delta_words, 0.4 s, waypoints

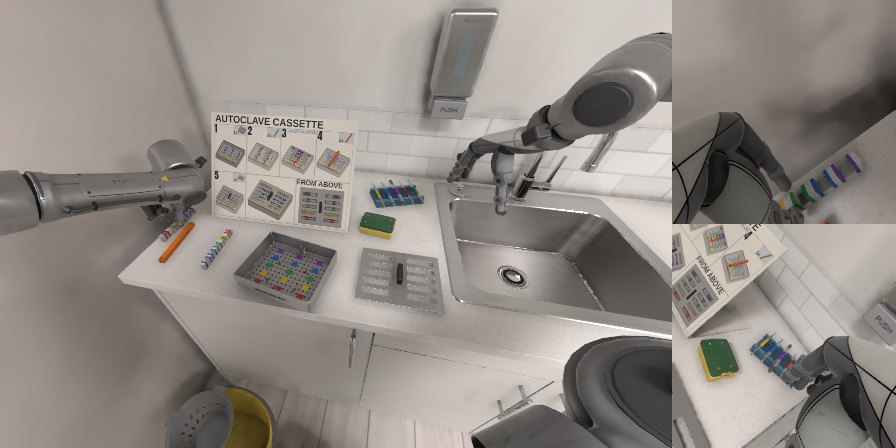R 277 280 422, 0 100 0, -31 0 95, 104, tips 9 -10 133, 25 112 135, 6 113 135, -11 113 131. L -462 463 547, 0 100 0, 98 0 -22, 9, tips 16 -33 134, 17 -70 136, 7 -47 80, -11 -43 71. Base. Head -18 41. Camera 491, 0 65 76, 100 0 0

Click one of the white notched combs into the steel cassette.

R right 0 tipaway 0t500500500i500500500m500500500 L down 6 cw 1 close 1t500498500i500500500m500500500r500500499 B500500501 E505499
